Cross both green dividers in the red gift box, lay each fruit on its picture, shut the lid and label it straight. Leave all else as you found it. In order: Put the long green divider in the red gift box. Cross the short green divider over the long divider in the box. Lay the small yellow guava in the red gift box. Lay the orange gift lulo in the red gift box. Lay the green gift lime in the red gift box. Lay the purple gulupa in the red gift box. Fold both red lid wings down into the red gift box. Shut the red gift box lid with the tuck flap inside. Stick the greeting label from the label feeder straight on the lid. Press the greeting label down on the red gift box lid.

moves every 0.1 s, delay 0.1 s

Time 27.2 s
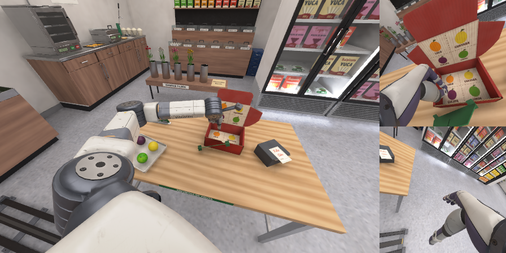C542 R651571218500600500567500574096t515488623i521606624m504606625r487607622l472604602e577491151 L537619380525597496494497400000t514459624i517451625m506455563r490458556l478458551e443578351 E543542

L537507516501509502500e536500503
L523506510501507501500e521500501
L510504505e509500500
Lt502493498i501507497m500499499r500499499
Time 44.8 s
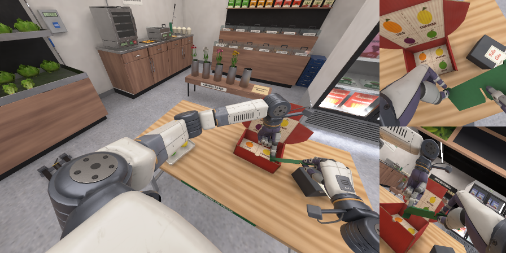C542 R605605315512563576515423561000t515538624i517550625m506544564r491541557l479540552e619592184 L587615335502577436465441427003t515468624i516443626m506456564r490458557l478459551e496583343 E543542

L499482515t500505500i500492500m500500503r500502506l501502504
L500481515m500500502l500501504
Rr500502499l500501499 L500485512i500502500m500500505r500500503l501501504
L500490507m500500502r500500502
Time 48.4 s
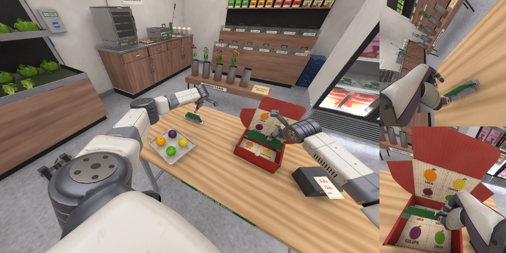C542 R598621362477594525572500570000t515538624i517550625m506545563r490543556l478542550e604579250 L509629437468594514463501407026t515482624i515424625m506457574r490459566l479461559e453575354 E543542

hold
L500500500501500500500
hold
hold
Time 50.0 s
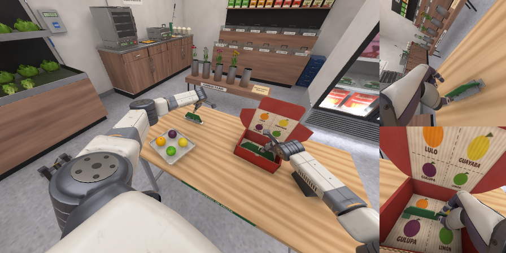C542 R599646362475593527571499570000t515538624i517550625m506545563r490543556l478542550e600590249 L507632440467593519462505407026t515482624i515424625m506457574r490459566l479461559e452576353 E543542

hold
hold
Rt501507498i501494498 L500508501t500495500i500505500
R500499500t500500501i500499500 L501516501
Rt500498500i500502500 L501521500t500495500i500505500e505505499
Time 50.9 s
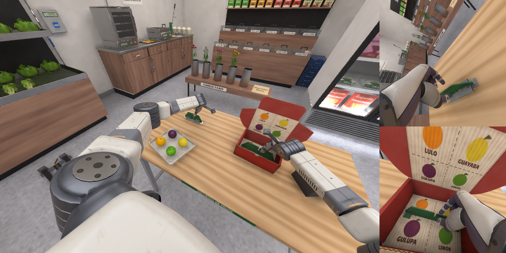C542 R600645362475593526571499570002t515533624i516555625m506545563r490543556l478541551e600590249 L507641440467593518462505407016t516475624i515432626m507457574r490459566l479461559e454579353 E543542

R501463499m500500503r500499503l501498504 L500511500t499496500i500505500
R506467495m500500503r500501505l501499504e513484494 L500505500t499496500i500505500
R513477488m500501504r500499505l501499504e516487488 Lt499496500i500506500
R524482478m500501504r500499505l500501503e521491478 Lt500496500i500506500
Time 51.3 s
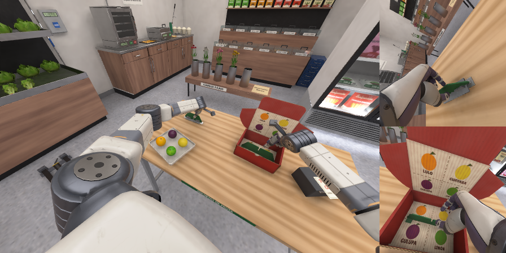C542 R600631361476593527571498570013t515527624i515567625m507543568r490541561l479539556e604585247 L507645440467593519462505408008t515471624i516438626m507457574r490459566l479461559e456581352 E543542

R530484472m500501503r500500502l500500502e522495471 Lt500495500i500506500
R534485468m500500502r500500501l500500501e523494468 Lt500495500i501506500
R532486470500500500500m500500502e520493469 Lt500495500i501506500
R529486473e517492472 Lt500495500i501505499
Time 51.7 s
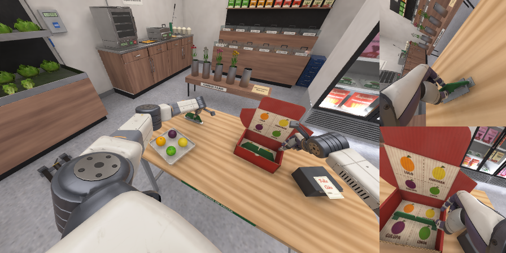C542 R613624349476593527571498570013t515527624i515567625m507544573r490540566l479539559e613581237 L507645440467593519462505407000t515465624i516445626m507457574r490459566l479461559e455581352 E543542

R525487476m500500501 Lt500495500
R526488476 Lt500498499i500503499
R525489477 Lt501493497i501505498m500500499r500500499l500500499
R521491482 Lt501488496i501509497m500500497r500500497l501500497
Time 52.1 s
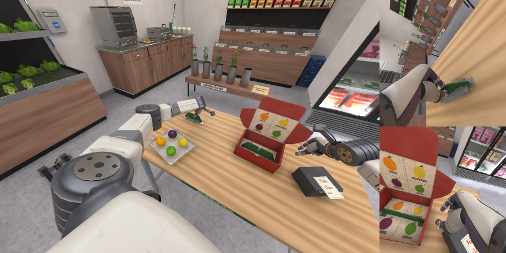C542 R624618339476593527571498570013t515527624i515567625m507544574r490540566l479539559e619579226 L507645440467593519462505407000t515464625i517450625m506457574r490459566l479461559e456581352 E543542

R513494488 Lt502486495i502510496
R506497495 Lm500500497r500500497
Lm500500497r500500497l501499497
Lm500500497
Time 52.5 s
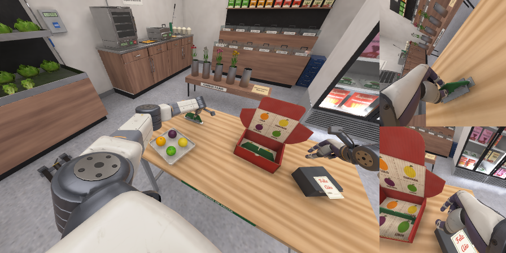C542 R629616335476593527571498570013t515527624i515567625m507544574r490540566l479539559e621578221 L507645440467593519462505407000t515462624i517449625m507457570r490459563l479461556e455581352 E543542

Li501512496m500500497r500500497
Lm500500497r500500497l500500498
L500494500
L500483500t502489497m500500497r500499497l500500498
L502473498500502500500
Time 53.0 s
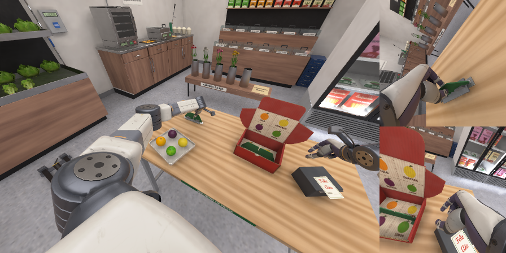C542 R629616335476593527571498570013t515527624i515567625m507544574r490540566l479539559e621577221 L507645440467593519462505408000t515462624i517449625m507456566r490460559l479460553e455581352 E543542

L506469495500504502500
L514472487500507503500t502488496m500499498r499499499l500499499
L522477479500510504500e494489502
L530483470500513504500e496491502
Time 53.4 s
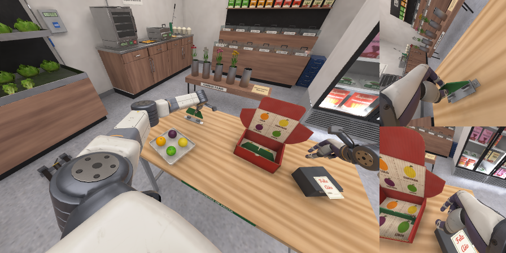C542 R629616335476593527571498570013t515527624i515567625m507544574r490540566l479539559e621577221 L510633438466592521457505410000t515462624i517449625m507456564r490459557l479460552e452577353 E543542

L534485464500515504500m500499500r500499499l500499500
L536487459500517503500
L535488457499518502500
L535490456499518502500
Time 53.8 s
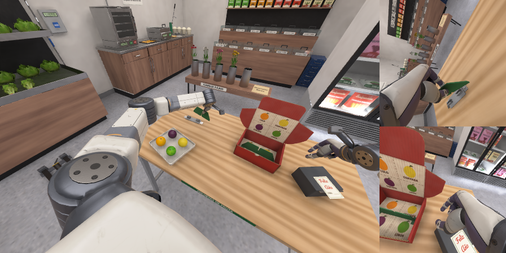C542 R629616335476593527571498570013t515527624i515567625m507544574r490540566l479539559e621577221 L523627424467590528440502420000t515462624i517449625m507455563r490457556l478459551e450575354 E543542

L535491455499519501500e501496501
L534493454498521501500
L533493454498522501500
L533494454498522500500
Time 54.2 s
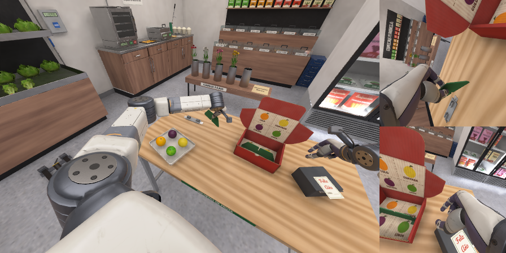C542 R629616335476593527571498570013t515527624i515567625m507544574r490540566l479539559e621577221 L537623406473590535420500440000t515462624i517449625m507455563r490457556l478458551e450573354 E543542

L534494455498523500500
L534496457497523500500
L536496457497524499500e512498501
L537497458497525499500e517498501
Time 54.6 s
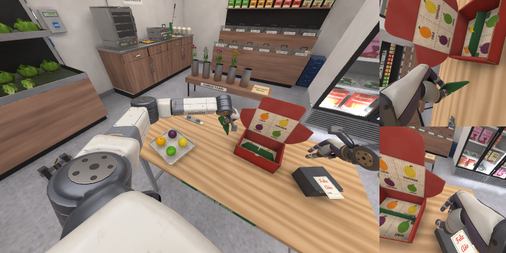C542 R629616335476593527571498570013t515527624i515567625m507544574r490540566l479539559e621577221 L552621388485590540405498468000t515462624i517449625m507455563r490457556l478458551e454574354 E543542

L538497461497526499500e520498501
L541497463497526499500e526499500
L543497467497525499500
L546499471497525498500
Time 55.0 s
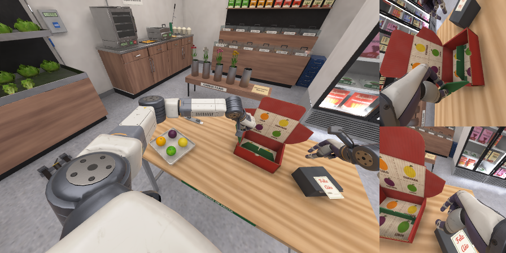C542 R629616335476593527571498570013t515527624i515567625m507544574r490540566l479539559e621577221 L566619374499592539400499499000t515462624i517449625m507455563r490457556l478458551e462573354 E543542

L547500476497525497500
L543503483498522497500
L535506490499518496500
L522507495500512497500
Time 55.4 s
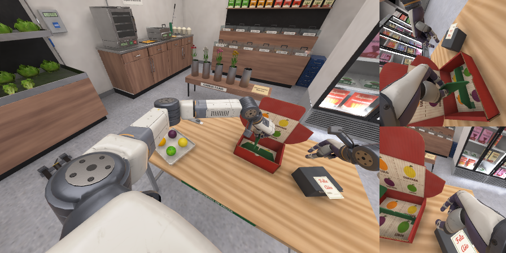C542 R629616335476593527571498570013t515527624i515567625m507544574r490540566l479539559e621578221 L587619362515593533407502537000t515462624i517449625m507455563r490457556l478458551e477575352 E543542

L510504498500506498500
hold
hold
hold
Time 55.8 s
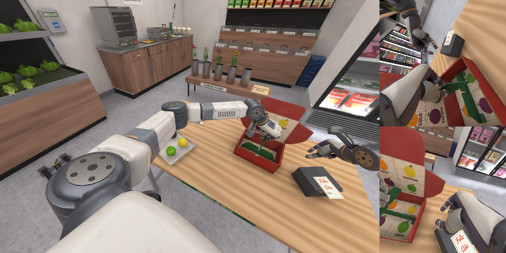C542 R629616335476593527571498570013t515527624i515567625m507544574r490540566l479539559e621578221 L594621360522593530412505547000t515462624i517449625m507455563r490457556l478458551e482577350 E543542

L499506500499502497500
L498513500497504495500
L498523501497504495500
R500500500 L499527501498502497500
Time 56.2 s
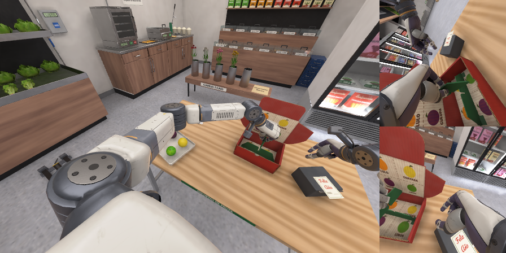C542 R629616335476593527571498570013t515527624i515567625m507544574r490540566l479539559e621578221 L593623360524592529413508549000t515462624i517449625m507455563r490457556l478458551e481579350 E543542

L500527500
L500521500500500499500e500508497
L500518499
L499516500
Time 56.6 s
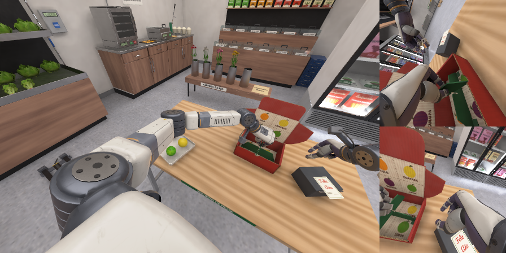C542 R629616335476593527571498570013t515527624i515567625m507544574r490540566l479539559e621578221 L593634360529592526415512551000t515462624i517449625m507455563r490457556l478458551e480585348 E543542

L500515499
L500514500
L500515500
L500515500
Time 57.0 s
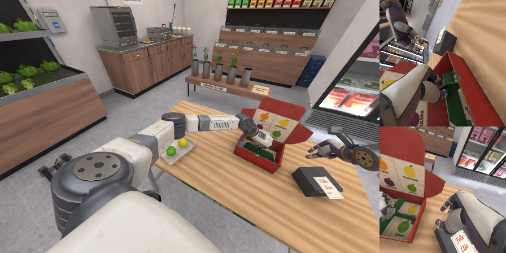C542 R629617335476593527571498570013t515527624i515567625m507544574r490540566l479539559e621578221 L593640360529592526415513551000t515462624i517449625m507455563r490457556l478458551e481588347 E543542

L500514500
L500512500
L500508500
hold
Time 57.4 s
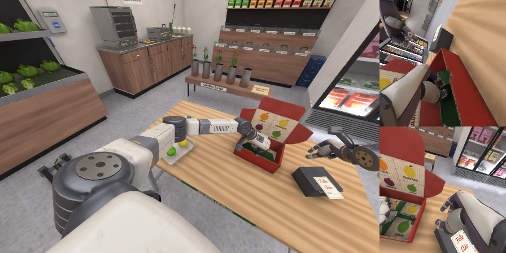C542 R629617335476593527571498570013t515527624i515567625m507544574r490540566l479539559e621578221 L593646360529592526415513551000t515462624i517449625m507455563r490457556l478458551e481591345 E543542

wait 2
Lt502493498i501506498
L500500500t500499500i500501500
Lt500502500i500498500
L500498500t500504500i499496500
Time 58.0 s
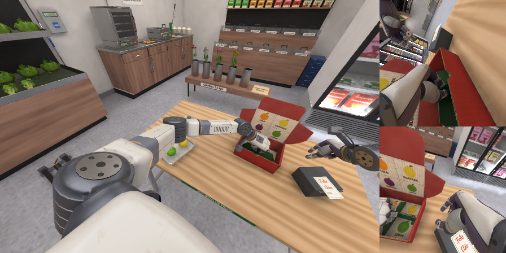C542 R629616335476593527571498570013t515527624i515567625m507544574r490540566l479539559e621578221 L593646360529592526415513551000t515463625i517448626m507455563r490457556l478458551e481591345 E543542

L500489500t500509500i498486501m500501502r500501502l500501501
L500477501t501523499i499477498m500501506
L499465501t501531499i499464498m500502507r500502506l500502505e496481510
L496460501499500501500t501532499i499467499m500502505r500501504l501501504
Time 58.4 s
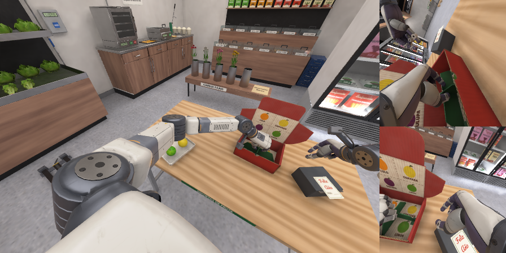C542 R629617335476593527571498570013t515527624i515567625m507544574r490540566l479539559e621578221 L593640360529592526415512551018t515478625i515433625m507456567r490458558l478459552e481589346 E543542

L485467503498499503500t500519500i500476500m500500505
L472477506497498505500i500490500m500500504r500500502l501501503
L457487509496497506500r500500502
L449490511495497506500r500500502
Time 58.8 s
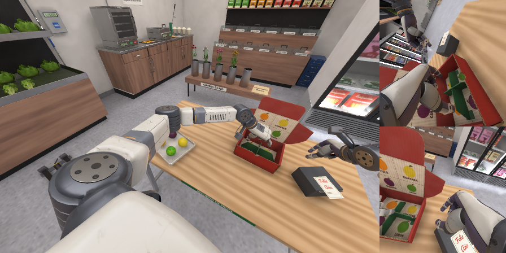C542 R629616335476593527571498570013t515527624i515567625m507544574r490540566l479539559e621578221 L585628362524594524413510549057t515503624i515404625m507457573r490459563l479461557e475582351 E543542

L444494512495497506500r500500502l500500502
L443496512495497506500r500500502e454490504
L444498511495497505500e453490501
L444500511495496505500r500500501e453490498
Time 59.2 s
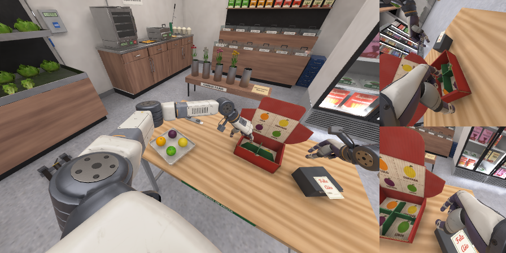C542 R629616335476593527571498570013t515527624i515567625m507544574r490540566l479539559e621577221 L562626366516597519410506544057t515503625i515404625m507457574r490459565l479461559e457578353 E543542

L443501511496496504500m500499501e453491495
L443502511496496504500e454491492
L442503511495496504500e455490490
L443504510495496503500
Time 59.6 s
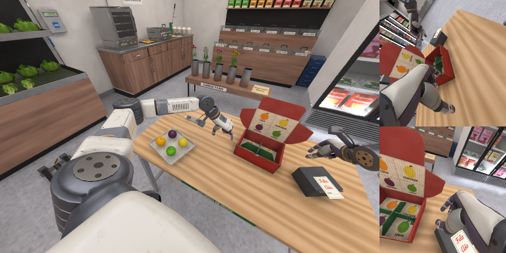C542 R629616335476593527571498570013t515527624i515567625m507544574r490540566l479539559e621577221 L541626369511598515408504539058t515503625i515404625m507456574r490459566l479461559e438574351 E543542

L443504510496496503500
L444504510496496503500
L443504510496495503500
L443504510496496502500
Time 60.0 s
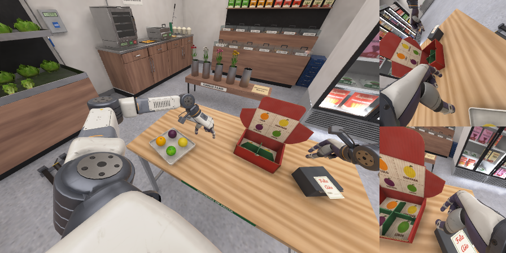C542 R629616335476593527571498570013t515527624i515567625m507544574r490540566l479539559e621577221 L515627373505599508406502533058t515503625i515404625m507456575r490459566l479461559e421569345 E543542

L443505509495496503500
L446506509495497503500
L456508507496497503500
L467509505497498502500
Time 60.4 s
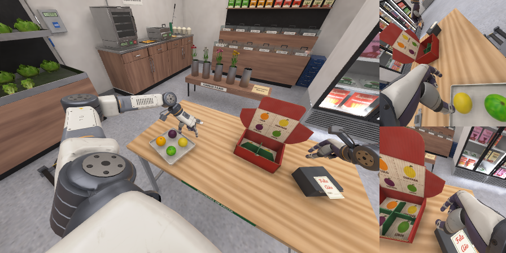C542 R629616335476593527571498570013t515527624i515567625m507544574r490540566l479539559e621577221 L492630377502600502404501528058t515503625i515404625m507456575r490459566l479461559e408563338 E543542

L483507503498499502500
hold
hold
hold
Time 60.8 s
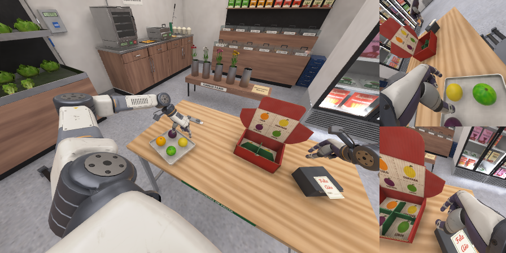C542 R629616335476593527571498570013t515527624i515567625m507544574r490540566l479539559e621577221 L486632377500600500404500526058t515503625i515404625m507456575r490459566l479461559e405561336 E543542

hold
hold
L500509500t500495500i500504500
L501517500t500496501i500505501m500500499
L501523500t500496500i500504500m500501500
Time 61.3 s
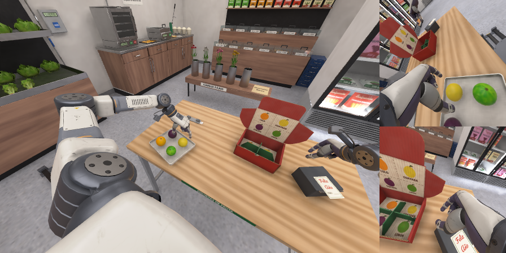C542 R629616335476593527571498570013t515527624i515567625m507544574r490540566l479539559e621577221 L486634377500600500404500526054t515501625i515406625m507456575r490459566l479461559e405561336 E543542

L501523500t500498500i500503500
L500521500t500494500i500507500m500500498r500500498l500499498
L500519499t500501500i500501500m499500500r500501500l500499500
L500515500t500501500i500498500r500500501l500500501
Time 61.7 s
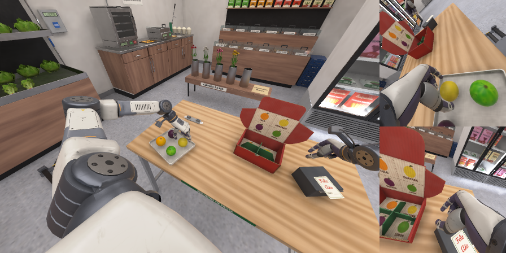C542 R629616335476593527571498570013t515527624i515567625m507544574r490540566l479539559e621577221 L486643377500600500404500526046t515496625i515412626m507457573r490459565l478461558e407565337 E543542

L500512500m500500501
hold
L500502500i500499500
hold
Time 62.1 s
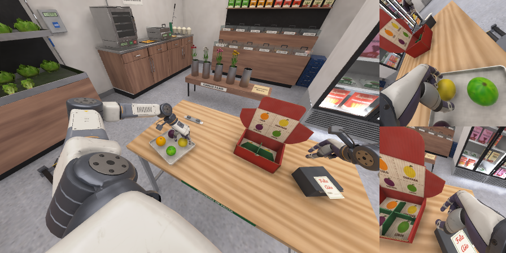C542 R629616335476593527571498570013t515527624i515567625m507544574r490540566l479539559e621577221 L486647377500600500404500526050t515498625i515409626m506457574r490460566l478461560e408566338 E543542

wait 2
Lt500496500i500505500
Lt500490500i500511500
Li500511500
Lt500491500i500511500
Lt500502500i500500499
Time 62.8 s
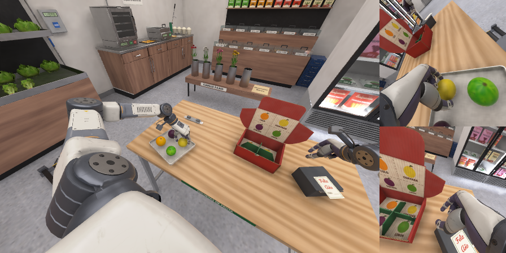C542 R629616335476593527571498570013t515527624i515567625m507544574r490540566l479539559e621577221 L486647377500600500404500526038t515490625i515418626m506457574r490460566l478461560e408566338 E543542

Lt500499500i501503500r500500499l501500499
Lt500494499i501507499m500500497r500500497l501500497
Lt500490499i501511499
Lm500500497r500500497l501500497
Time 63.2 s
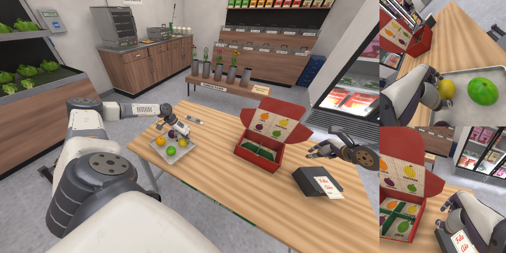C542 R629616335476593527571498570013t515527624i515567625m507544574r490540566l479539559e621577221 L486647377500600500404500526037t515490625i515419625m506456574r490460565l479461559e408566338 E543542

Lt501488499i501512499m500500497r500500497l501500497
Lt501488499i501512499m500500497r500500497
Lt501488499m500500497r500500497l500500498
Lm500500497r500500497l500500498
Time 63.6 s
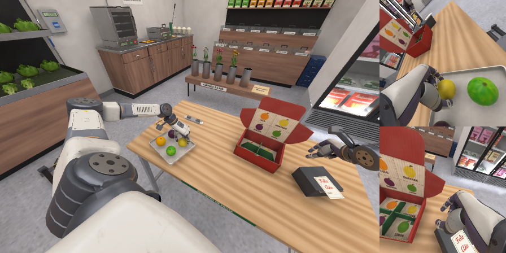C542 R629616335476593527571498570013t515527624i515567625m507544574r490540566l479539559e621577221 L486647377500600500404500526035t515489624i515421625m506456569r490460561l479461555e408566338 E543542

L500500500
L500494500m500500497r500499497l500499498
L500483500
L504473500
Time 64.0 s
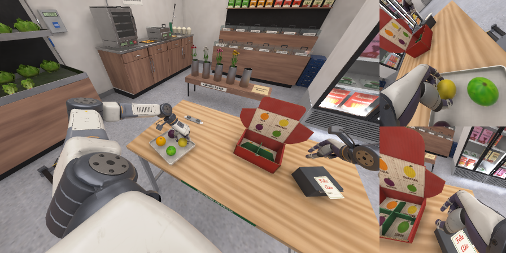C542 R629616335476593527571498570013t515527624i515567625m507544574r490540566l479539559e621577221 L486646377500600500404500526034t516489624i515421625m506456566r491460558l479461553e408566338 E543542

L511469498500499499500m500499498r499499499l500499499
L523471497501499499500
L535478495502498499500e509500507
L546483494502498498500r500498499l500499499
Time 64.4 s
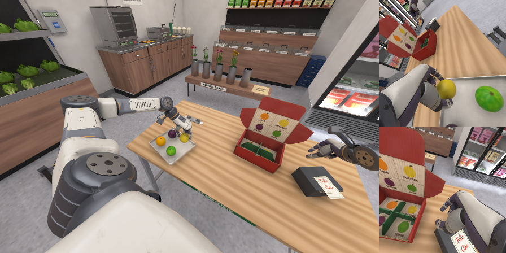C542 R629616335476593527571498570013t515527624i515567625m507544574r490540566l479539559e621577221 L491635377501600501403500525035t516489624i515422625m506456563r490458557l478459551e407564338 E543542

L553485493502497498500
L555487492502497497500
L557488492503497497500
L556489491502497497500
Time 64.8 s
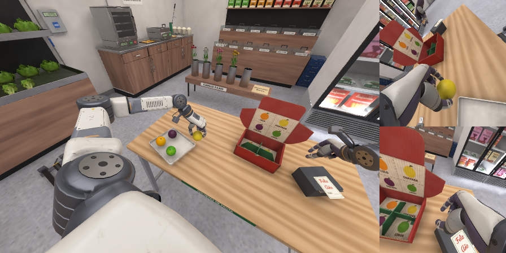C542 R629616335476593527571498570013t515527624i515567625m507544574r490540566l479539559e621577221 L511629375503600504402502522035t516489624i515422625m506455563r490457556l478458551e416567343 E543542

L556490491502497498500
L555491492503497498500e538507514
L556491491503496497500e541505513
L556491491503496497500
